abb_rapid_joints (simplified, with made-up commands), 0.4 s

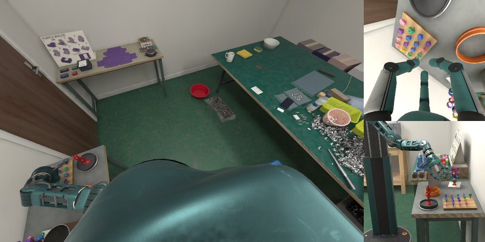R joints -56 39 54 -41 -49 -100, 477 512 162, 21 41 -89, -97 3 -22, 25, tips 0 -21 153, 18 10 152, -18 10 152. Torso joints 835. Base. Head -29 58. Camera 91 -33 866, 47 -26 -85, -48 -88 0
MoveAbsJ [-56.5,38.7,53.7,-41.4,-48.9,-99.7], v10, fine, tool0;
g_MoveTo 25.2;
Set_thumb [0.0,-21.2,152.6];
Set_index [18.0,10.4,152.5];
Set_middle [-18.0,10.4,152.4];
Set_torso [834.9];
Set_base [0.0,0.0,0.0];
Set_head [-28.6,57.8];

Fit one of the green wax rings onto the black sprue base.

MoveAbsJ [-59.1,39.5,52.2,-41.7,-48.3,-99.2], v30, fine, tool0;
g_MoveTo 25.4;
Set_thumb [0.0,-21.4,152.6];
Set_index [18.3,10.5,152.6];
Set_middle [-18.3,10.5,152.6];
Set_base [0.0,0.0,-1.9];
